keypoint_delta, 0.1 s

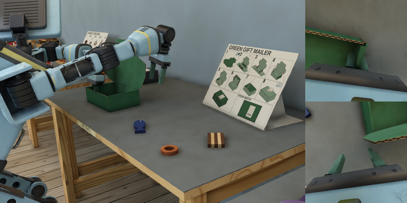R -4 339 1552, -24 97 2, -52 -15 84, 70. L -327 457 1734, -12 99 -8, -54 0 84, 9. Base. Camera 473, -2 28 96, 100 6 0

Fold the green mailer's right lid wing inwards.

R500500500501501500501501500 L500507501504499492494500507 B500500500
